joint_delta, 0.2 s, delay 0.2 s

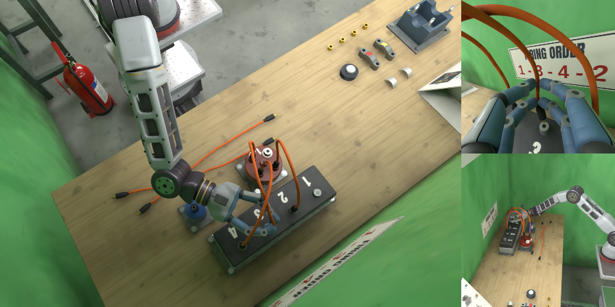R joints 23 53 81 112 61 -40, 1110 -129 194, 85 52 -9, 51 -85 -14, 3, tips 19 -9 147, 18 9 147, -18 7 148, -18 -8 148. Torso joints 394. Base. Camera 1145 -248 926, -29 18 -94, 56 83 -2

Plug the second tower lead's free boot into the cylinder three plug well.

R505526498537547491497t500539473i500450458m500451457r500547460 B500500500
